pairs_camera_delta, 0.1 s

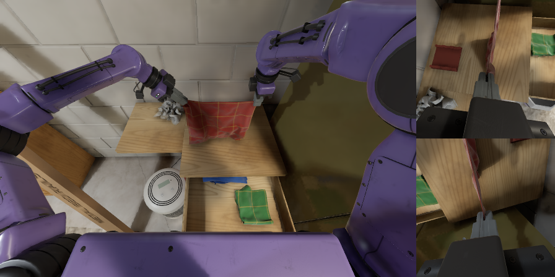R 197 -147 559, 10 42 90, 0 -91 43, 2. L -99 -151 553, 61 33 72, 0 91 -42, 2. Base. Head 0 54. Camera 1529, 0 -58 -81

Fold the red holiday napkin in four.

R: position x=+1 y=+31 z=-4 rotation rx=-1.5 ry=+0.0 rz=+0.0 grip=+3 | L: position x=+0 y=+31 z=-4 rotation rx=-1.5 ry=+0.3 rz=+0.4 grip=-2 | base forward=+0 left=+0 turn_left=+0.0 | head pan=+0.0 tilt=-0.1
